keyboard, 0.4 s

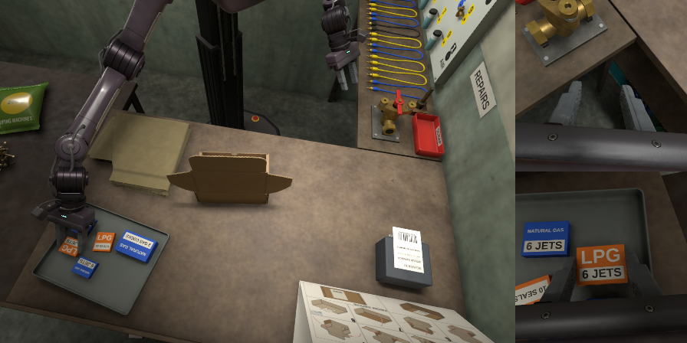R -504 834 216, -20 75 -63, -95 0 30, 55. L 340 720 754, 40 79 -47, -76 0 -65, 44. Base. Camera 857, 3 87 48, 100 -3 0

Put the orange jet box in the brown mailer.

R> r37 x2 L> r38 w1
